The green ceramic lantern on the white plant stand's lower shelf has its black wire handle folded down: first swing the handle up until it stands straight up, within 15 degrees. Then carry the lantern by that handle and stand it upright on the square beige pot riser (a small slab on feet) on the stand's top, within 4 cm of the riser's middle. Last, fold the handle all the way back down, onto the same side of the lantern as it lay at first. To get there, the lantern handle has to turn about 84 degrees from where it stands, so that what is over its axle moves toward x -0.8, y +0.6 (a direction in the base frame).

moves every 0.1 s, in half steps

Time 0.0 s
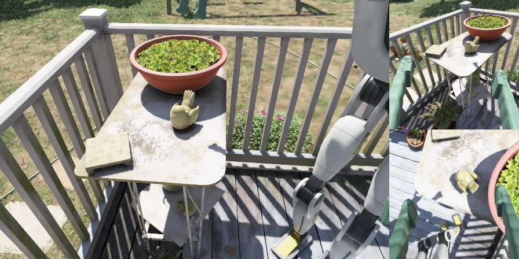C540 R489554442475593472461517591124e531468532 L556558300438524575578524557124e681525251

R500500500500500500494
R504512490500498496500
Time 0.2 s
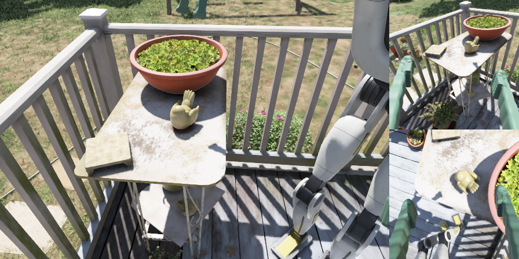C540 R489554442475593472461517591124e531468532 L556559300438524575578524557124e681525251

R507532474500498490484
R511550458500496484500
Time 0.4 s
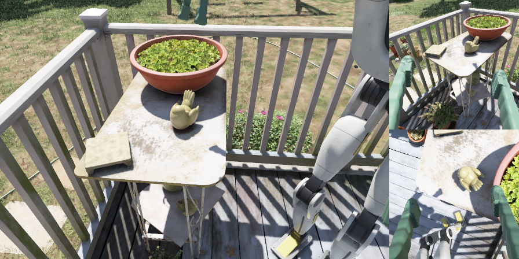C540 R491558438480594472461519590108e526471530 L556558300438524575578524557124e681525251

R514562442499494480500
R518570433497494478489
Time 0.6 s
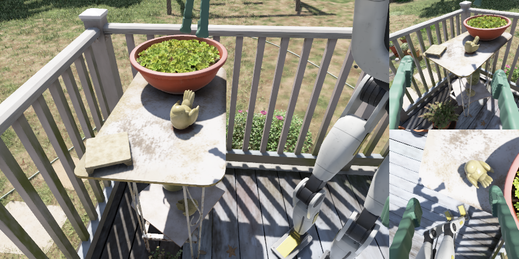C540 R492566431489595471460523589105e517481526 L556559300438524575578524557124e681525251

R522572429493494480500
R526572429490496482485
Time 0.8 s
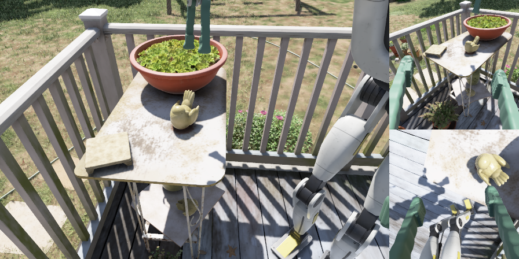C540 R495574423497595468460528587094e510494520 L555559300438524575578524557124e681525251

R528572431488498482500
R530574435488500484485
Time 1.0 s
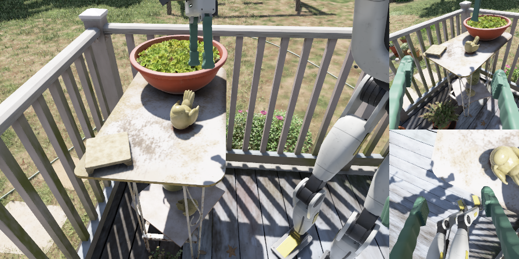C540 R498582416504593463462535586083e507504516 L556558300438524575578524557124e681525251

R532574437486502486500
R538576441482506487484
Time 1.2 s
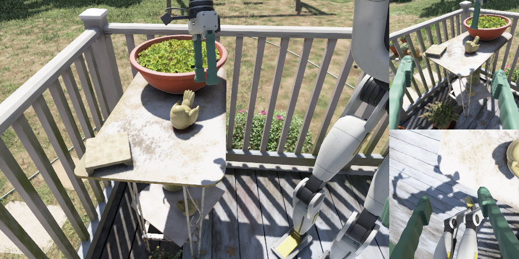C540 R502590409508590458465542584072e506512513 L556559299438524575578524557124e681525251

R543576447480508489500
R549576455478512491480
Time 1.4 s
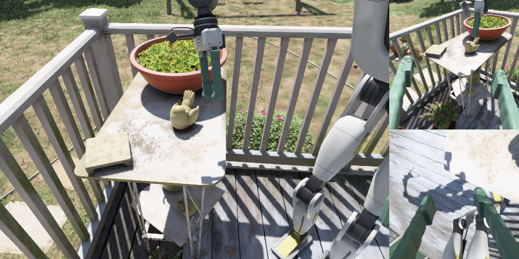C540 R507599403511587451470550581060e507518513 L556558300438524575578524557124e681525251

R553576463476516491500
R557572474476520493478
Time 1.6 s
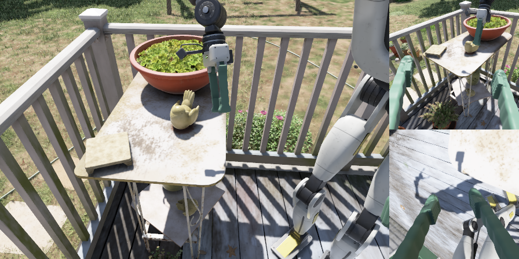C540 R513607399511582443477557579045e509522514 L556558300438524575578524557124e681525251

R560564486476524495500
R560554496478528497486e537514531
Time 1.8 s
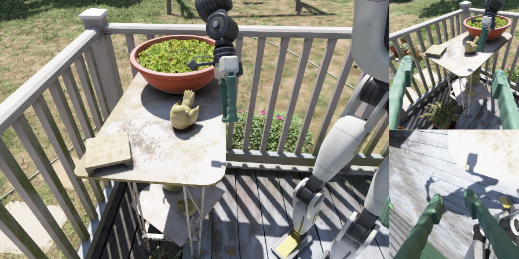C540 R518613398508578438483563576033e513525517 L556558300438524575578524557124e681525251

R560546508482530497500
R559540518484532498500
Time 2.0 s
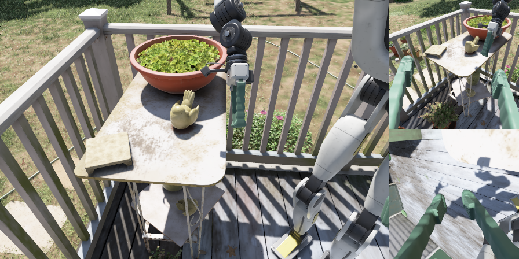C540 R526619399501573431495569572026e517527520 L556558300438524575578524557124e681525251

R557532528486534498500
R555526534490536498500
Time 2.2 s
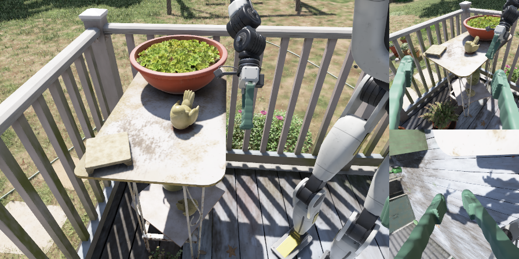C540 R532623403492569428505572569026e523530524 L556559300438524575578524557124e681525251

R553522539494536498500
R551516541496534500500
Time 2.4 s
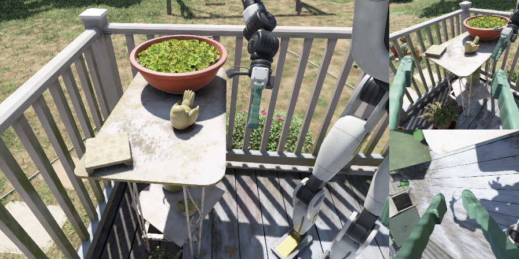C540 R538625407484568429515573567026e531534527 L556558300438524575578524557124e681525251

R549512543496534500500
R545510543498534500500
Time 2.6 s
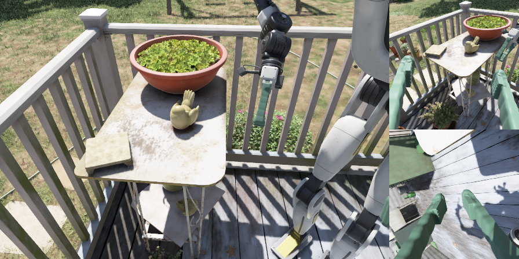C540 R544626412475568431523574563026e540538530 L556558300438524575578524557124e681525251

R543508541500532500500
R535504533500528500500
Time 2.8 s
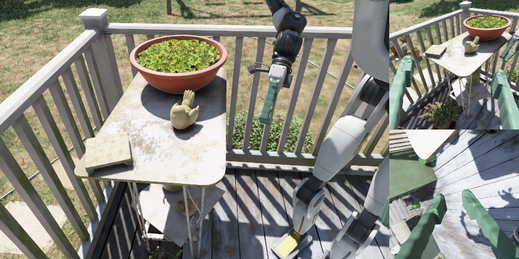C540 R548627416468568434531573561026e551542533 L556558300438524575578524557124e681525251

R523502523500520500500
R512502514500512500500
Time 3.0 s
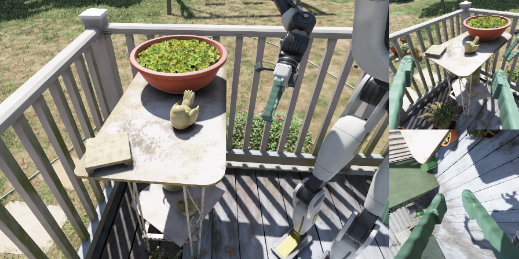C540 R550627419463568436534573558026e558543534 L556558300438524575578524557124e681525251

hold
R502500500
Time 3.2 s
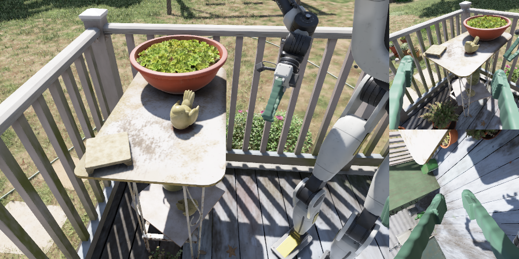C540 R551627419463568437535573558026e560544534 L556558300438524575578524557124e681525251

hold
hold
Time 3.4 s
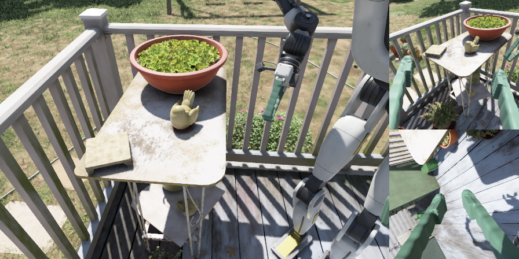C540 R551627419463568437535573558026e561544534 L556558300438524575578524557124e681525251

R500502500 L500502500
R500508502e500506500 L500510500e500512498
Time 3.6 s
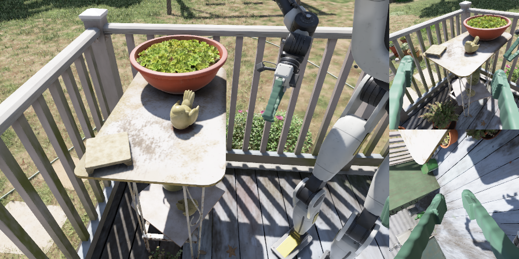C540 R551627419463568437535574558026e561544534 L556559300438524575578524557124e681525251

R502516502e504512500 L500520500e500524496
R502524502502500498500e506518500 L500528502502500498500e500534496
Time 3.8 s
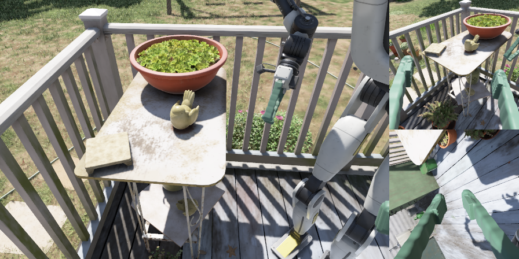C540 R551630419463568437535573558026e561545534 L556562300438524575578524557124e681528251

R502528500e506522500 L500528500e500538494
R502536502e506530500 L502538500e502548492
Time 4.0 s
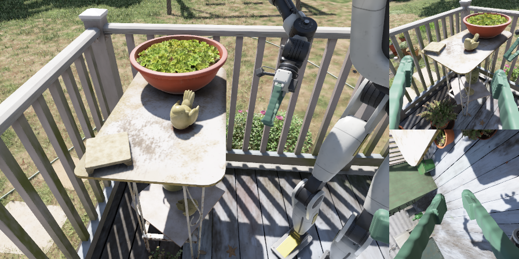C540 R552634420463569438536572559026e562548534 L556566300438524575579523558124e681532250

R500542500e508536500 L502544500e502554492
R500548500e508540498 L500548500e500556494
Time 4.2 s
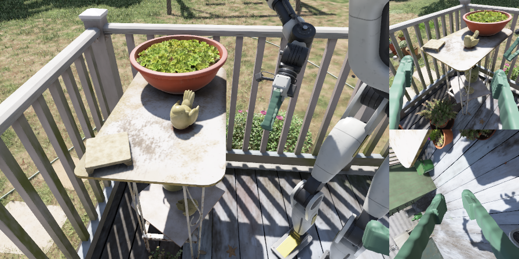C540 R552639420463569438536572559026e563552534 L556571300438524575579523558124e681538249

R500550500e508540496 L500548500e500554496
R498546500e508538498 L500546500e500552496
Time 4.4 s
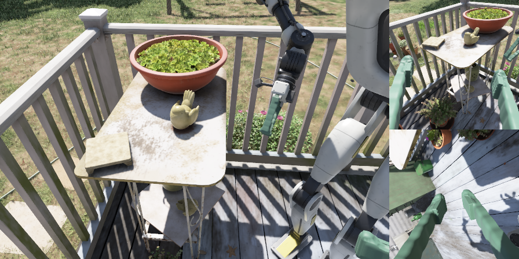C540 R552645420463569437536573559026e563556533 L556577300438524575579523558124e681544249

R498540500e506536498 L500538500e500550496
R500538500e504536498 L500538500e500548496
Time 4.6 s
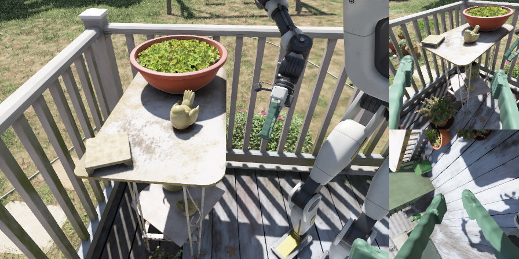C540 R552649420463569437536573559026e564560533 L556581300438524575579523557124e681550248

R500538498e504536498 L500538500e500546496
R500540498e506536498 L500540500e500544496
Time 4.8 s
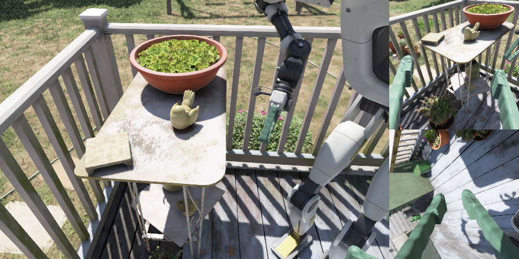C540 R551653419463569437536573559026e564564533 L556586300438524575579523557124e681555248

R500538500e504534498 L500538500e500544496
R500540500e504536498 L500538500e500544498
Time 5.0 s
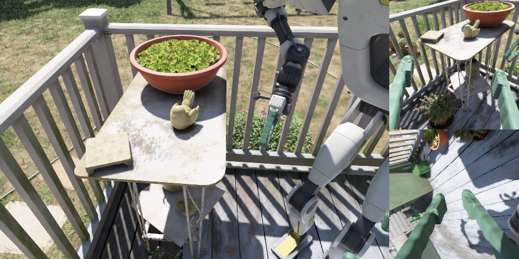C540 R552658420463569437536573559026e565568533 L556590300438524575579523557124e681560248

R498538500e504534498 L500538500e500544498
R498538500e504534500 L500536500e500542498
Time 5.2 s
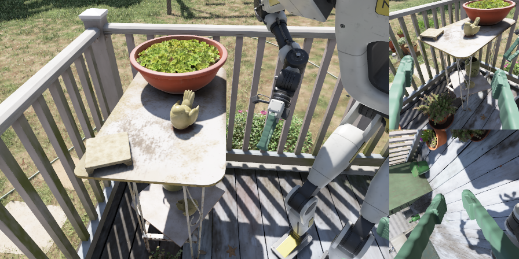C540 R551662420463569437536573559026e565572533 L556594300438524575579523557124e681565247

R500540500e504536498 L500540500e500544498
R500540498e504536498 L498540500e500544498
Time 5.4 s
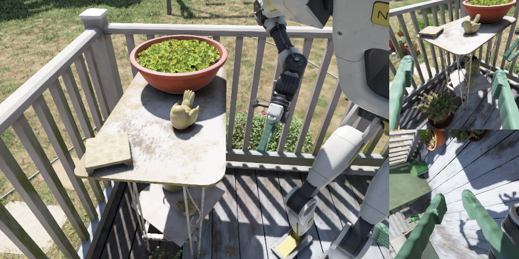C540 R551667419463569437536573559026e566576533 L556599300438524575579523558124e681569247

R498538498e504536498 L498538500e498542498
R498540500e504536498 L500540500e500542498
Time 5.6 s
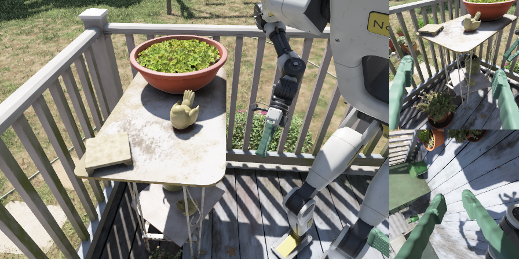C540 R551671419463569437536573559026e566580532 L556603300438524575579523557124e681574247

R500544500e506538498 L500544500e500544498
R500544500e506538498 L500544498e500546500
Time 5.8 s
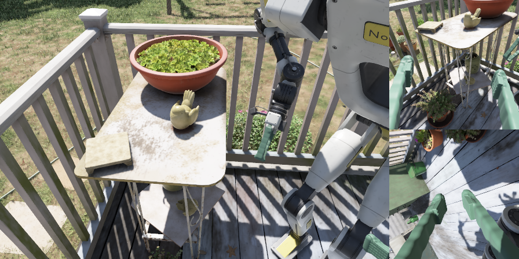C540 R551676419463569437536573559026e567584532 L556608300438524575579523557124e681579247

R500540500e504536498 L500540498e500544500
R500540500e502536498 L500540500e500544498
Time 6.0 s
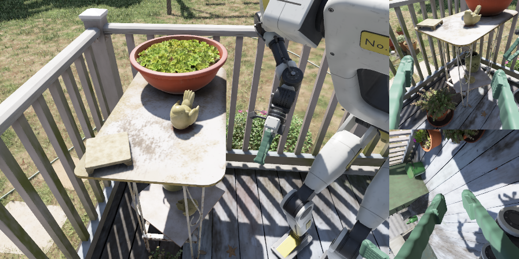C540 R551679419463569437536573559026e567588532 L556611300438524575579523557124e681584247

R500542500e504538496 L500542500e500544498
R498542500e504536496 L500542500e500544498
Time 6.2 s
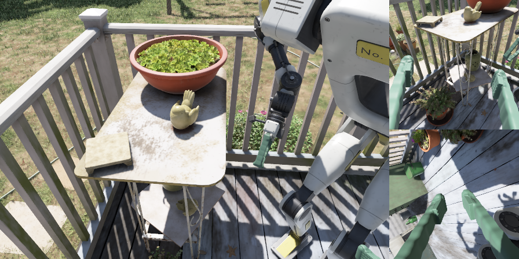C540 R551685419463569437536573559026e568592532 L556617300438524575579523558124e681589246

R498542500e504536496 L500540500e500544498
R500544500e504536496 L500542500e500546498
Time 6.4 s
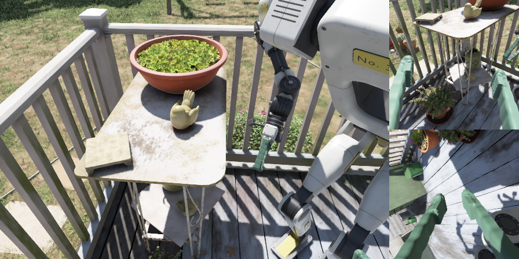C540 R551690419463569437536573559026e568596531 L556621300438524575579523558124e681594246

R502544500e504536496 L500544500e498546498
R500538500e504534496 L498540500e500544498
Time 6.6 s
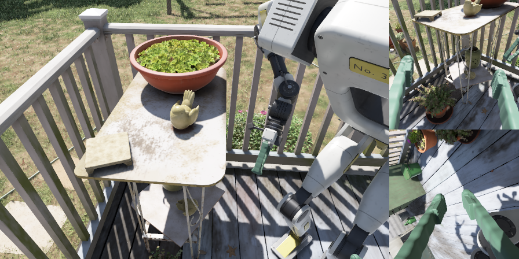C540 R551694419463569437536573559026e569600531 L556626300438524575579523557124e681599246

R498538500498500502500e504534496 L498538500e500544498
R500540500e504534496 L500540500e500544498
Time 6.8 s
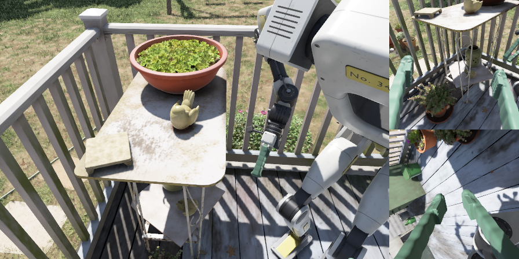C540 R551699419463568437535573558026e569603530 L556630299438524575578523558124e681604246

R500538500500500500500e504534496 L500538500e500542496
R500538500e504532498 L500536500e500544496
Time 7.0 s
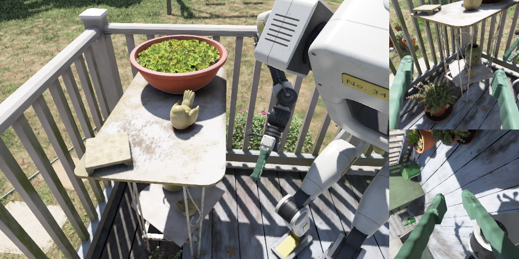C540 R551702419463568437535573558026e569607530 L556634300438524575579523558124e681608245

R500534500e504530498 L500534500498500502500e502546496
R500528498e504526498 L500528500e502542496
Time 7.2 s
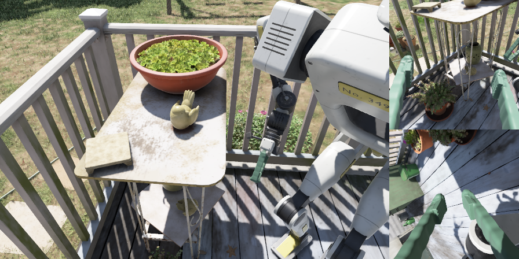C540 R551707419463568437535573558026e570610530 L556638300438524575578524557124e681613245

R498520498e504518498 L500518500e500532498
R500512500e506510500 L500510500e500518500
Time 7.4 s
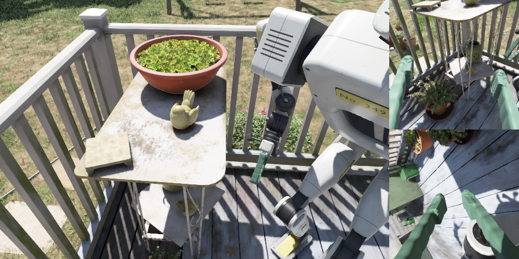C540 R551708419463568437535573558026e570613530 L556639299438524575578524557124e681617244

Re506504500 Le500508500
R500502500
